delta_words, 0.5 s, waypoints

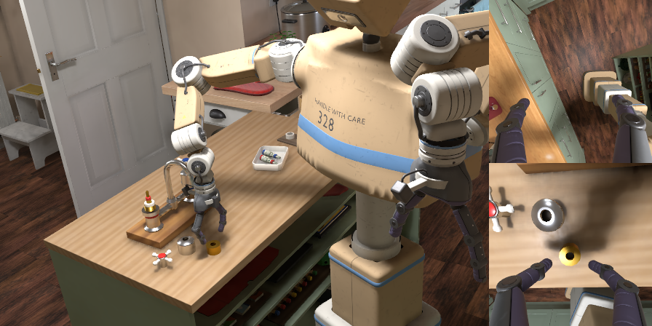R -192 953 1448, 0 100 0, 64 0 77, 57, tips 0 -37 145, 0 36 146. L 223 532 717, -2 100 -1, -59 0 81, 126, tips 0 75 146, 0 -74 147. Base. Camera 1015, -5 45 89, 99 10 0

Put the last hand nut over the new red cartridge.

R down 37 away 1 tipaway 0 open 1t500500500i500501500 L right 0 B500500500
